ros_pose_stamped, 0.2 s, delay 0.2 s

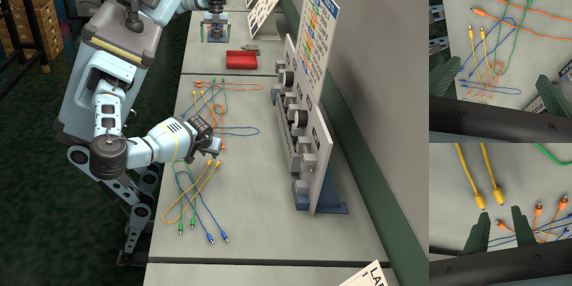R 394 -284 54, 17 47 -86, -94 35 1, 32. L 411 340 239, 0 -35 -94, 100 1 -1, 110. Base. Camera 395 -1349 912, 1 80 -60, 100 0 2
right_pose: {position: {x: 0.3939, y: -0.2841, z: 0.0536}, orientation: {x: -0.548, y: 0.795, z: 0.151, w: 0.213}}
right_gripper: {position: 0.0317}
left_pose: {position: {x: 0.4107, y: 0.3398, z: 0.2390}, orientation: {x: 0.692, y: 0.700, z: -0.125, w: 0.123}}
left_gripper: {position: 0.1100}
base: {forward: 0.0000, left: 0.0000, turn_left: 0.000}

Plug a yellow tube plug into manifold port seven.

right_pose: {position: {x: 0.3909, y: -0.2830, z: 0.0269}, orientation: {x: -0.555, y: 0.790, z: 0.153, w: 0.212}}
right_gripper: {position: 0.0277}
left_pose: {position: {x: 0.4107, y: 0.3397, z: 0.2389}, orientation: {x: 0.692, y: 0.700, z: -0.125, w: 0.123}}
base: {forward: -0.0002, left: 0.0000, turn_left: 0.000}
